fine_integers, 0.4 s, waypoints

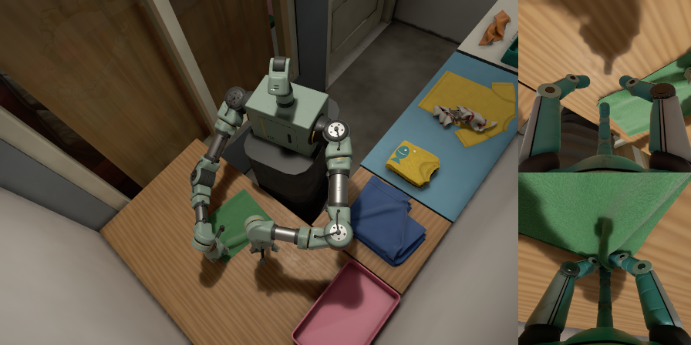R 599 -76 811, 0 0 -100, 42 91 0, 6, tips 0 -9 147, 11 7 147, -9 6 148. L 481 115 900, 0 0 -100, 89 -46 0, 50, tips 0 33 147, 29 -17 147, -29 -17 146. Base. Camera 674 439 2204, -32 -35 -88, -50 85 -16
59935,-7579,81066,6778,30666,32,607,0,-866,14750,1123,733,14692,-907,627,14750,48111,11466,89956,-26865,-16245,0,5022,0,3311,14653,2872,-1654,14653,-2863,-1655,14634,0,0,0

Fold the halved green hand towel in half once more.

59862,-7869,81404,6775,30718,-64,3377,0,2104,12674,-2203,-1318,11774,2445,-1367,11704,48353,11358,89918,-27005,-16009,17,5422,0,3611,14653,3172,-1854,14653,-3163,-1855,14634,-34,5,-2
